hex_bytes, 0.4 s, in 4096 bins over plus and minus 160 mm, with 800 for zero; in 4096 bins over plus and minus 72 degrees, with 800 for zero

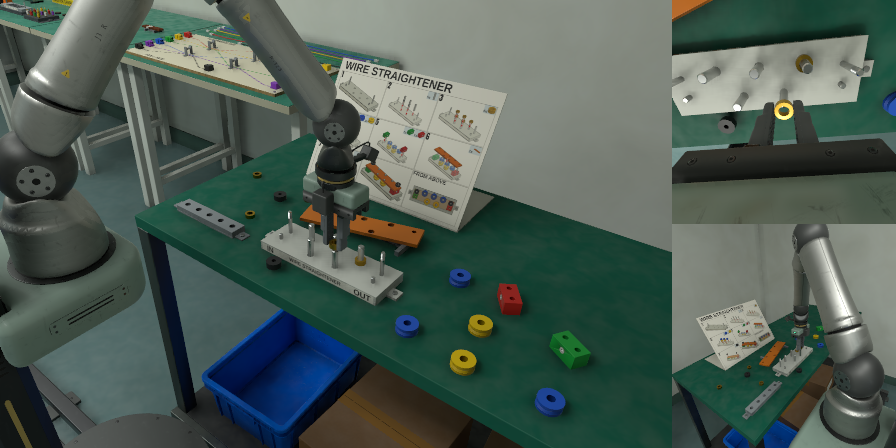R 4 546 800, 0 100 0, 78 0 -62, 21. Base. Camera 627, 1 54 84, 100 -1 0

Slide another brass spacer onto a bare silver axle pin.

80A8038D2800800800FFF800800800
